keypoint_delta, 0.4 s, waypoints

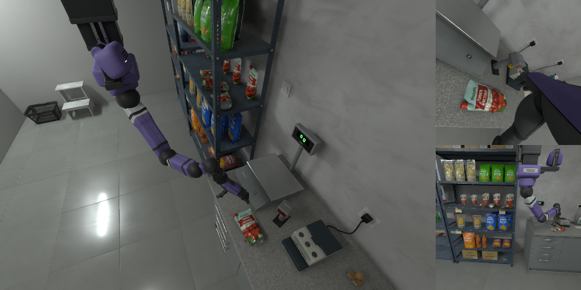R 72 882 480, -4 95 -31, 100 1 -9, 93, tips 15 -28 112, 21 121 107, 4 122 111, -13 123 108, -30 118 85. Base. Camera 1101, 0 71 70, 100 0 0

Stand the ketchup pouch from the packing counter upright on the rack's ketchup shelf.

R558529528537489436522499538t500500500m500501500l501500500 B502500500
